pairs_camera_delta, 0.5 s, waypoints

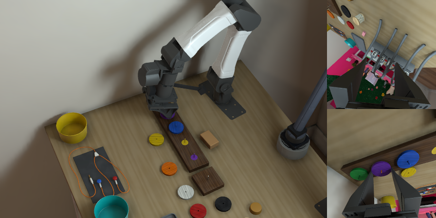R 14 5 1843, -25 69 68, 27 73 -63, 48. L 352 369 1387, -71 44 55, 38 89 -23, 75. Camera 1433, 0 -66 -75

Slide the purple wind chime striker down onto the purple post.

R: position x=+9 y=-3 z=-35 rotation rx=+0.0 ry=-4.3 rz=-4.7 grip=-10
